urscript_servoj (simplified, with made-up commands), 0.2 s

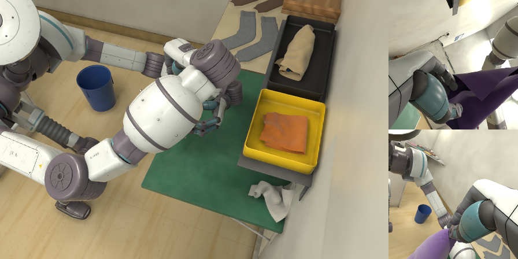R joints 134 14 -62 64 143 -107 -59, 681 72 1228, -27 15 -95, -68 67 30, 0, tips 18 46 154, 26 60 153, 6 62 155. L joints 82 32 -33 81 145 -81 23, 717 89 1007, -80 -57 20, -58 81 -1, 31, tips 22 -34 153, 30 -85 154, 6 -85 154. Torso joints 290. Base. Camera 962 -535 1918, -19 53 -83, 95 32 -1
right: servoj([2.3454, 0.2409, -1.0899, 1.1094, 2.4890, -1.8641, -1.0286])
right: rq_move(255)
right: set_thumb([0.018, 0.046, 0.154])
right: set_index([0.026, 0.060, 0.153])
right: set_middle([0.006, 0.062, 0.155])
left: servoj([1.4277, 0.5576, -0.5760, 1.4079, 2.5269, -1.4219, 0.4081])
left: rq_move(189)
left: set_thumb([0.022, -0.034, 0.153])
left: set_index([0.030, -0.085, 0.154])
left: set_middle([0.006, -0.085, 0.154])
set_torso([0.290])
set_base([0.000, 0.000, 0.0000])

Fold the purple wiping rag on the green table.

right: set_thumb([0.025, 0.079, 0.142])
right: set_index([0.029, 0.044, 0.147])
right: set_middle([0.007, 0.054, 0.150])
left: servoj([1.4137, 0.5631, -0.5726, 1.4430, 2.5244, -1.4005, 0.4182])
left: rq_move(188)
left: set_thumb([0.021, -0.032, 0.153])
left: set_index([0.030, -0.085, 0.155])
set_base([0.000, 0.000, -0.0001])
